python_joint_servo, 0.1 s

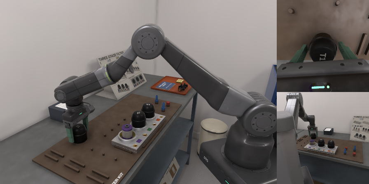R joints 25 64 50 0 66 17, 646 -342 40, 0 0 -100, 66 75 0, 86. Torso joints 493. Base. Camera 615 435 543, -28 -88 -38, -95 30 0
arm.servo_j([0.433, 1.117, 0.873, 0.003, 1.150, 0.293])
arm.gripper.move(0.086)
torso.move(0.493)
base.move(0.000, 0.000, 0.000)

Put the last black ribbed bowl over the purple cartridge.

arm.gripper.move(0.058)
